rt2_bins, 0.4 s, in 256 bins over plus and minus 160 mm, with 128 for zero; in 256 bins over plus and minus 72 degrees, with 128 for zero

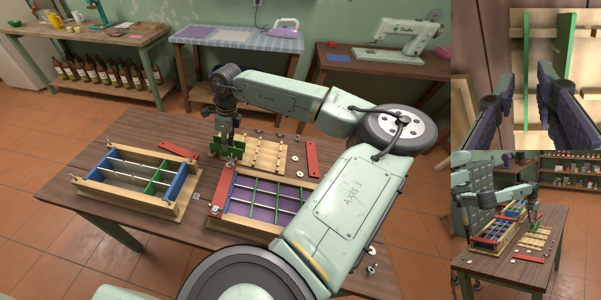R 677 141 78, 1 0 -100, 100 -4 1, 23. Base. Camera 232 21 547, 65 18 -74, 27 -96 0

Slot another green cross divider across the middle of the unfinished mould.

0 128 128 128 128 128 128 254 128 128 128
